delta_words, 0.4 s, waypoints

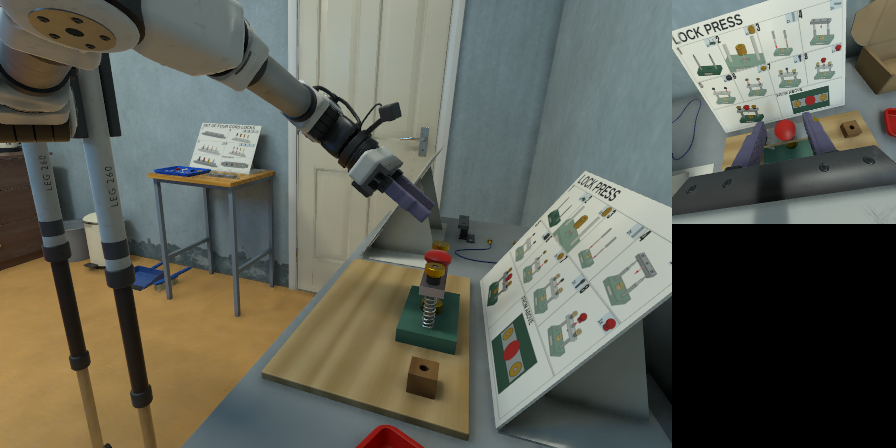R 143 138 549, 76 58 -29, -35 0 -94, 51. Base. Camera 352, 1 29 96, 100 -4 0

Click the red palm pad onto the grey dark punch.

R left 20 up 46 tipaway 0
